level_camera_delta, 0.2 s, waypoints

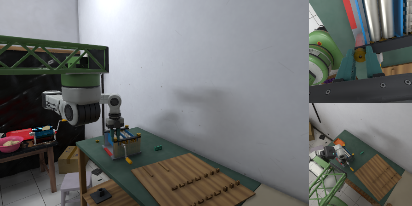R -213 435 1015, 0 100 0, 87 0 49, 24. Base. Camera 569, 1 21 98, 100 -4 0

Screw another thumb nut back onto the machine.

R500500500500555500476 B500500500
